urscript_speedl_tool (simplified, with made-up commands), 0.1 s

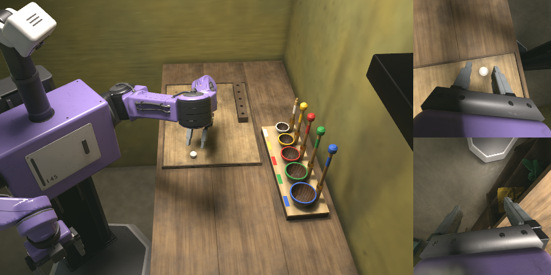R -369 876 442, 0 100 0, 73 0 68, 94. L -44 977 962, -16 82 -55, -96 1 28, 46. Base. Camera 1058, 0 70 71, 100 0 0

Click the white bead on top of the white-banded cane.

right: speedl(in_tool([0.000, 0.000, 0.000, 0.00, 0.00, 0.00]), a=5)
right: rq_move(0)
left: speedl(in_tool([-0.012, 0.004, 0.016, 0.00, 0.00, 0.00]), a=5)
left: rq_move(130)
set_base([0.000, 0.000, 0.00])
